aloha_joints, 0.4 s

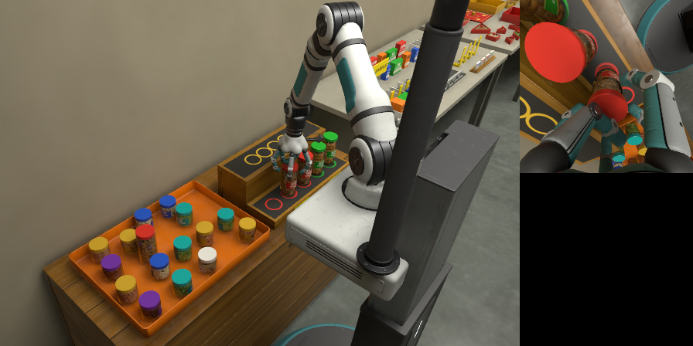R joints 31 45 109 1 25 -120, 478 -252 167, 1 0 -100, 4 100 0, 63, tips 0 28 100, 43 -14 146, 27 37 146, -27 36 147, -43 -14 147. Torso joints 781. Base. Camera -261 839 1141, 50 -62 -61, -76 -65 4
[0.546, 0.793, 1.909, 0.014, 0.435, -2.093, 0.40, 0.000, 0.028, 0.100, 0.043, -0.014, 0.146, 0.027, 0.037, 0.146, -0.027, 0.036, 0.147, -0.043, -0.014, 0.147, 0.781, 0.000, 0.000, 0.000]

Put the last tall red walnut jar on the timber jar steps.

[0.478, 0.702, 1.961, 0.009, 0.472, -1.823, 0.40, 0.000, 0.028, 0.100, 0.043, -0.014, 0.147, 0.027, 0.037, 0.147, -0.027, 0.036, 0.147, -0.043, -0.014, 0.147, 0.781, 0.000, 0.000, 0.000]
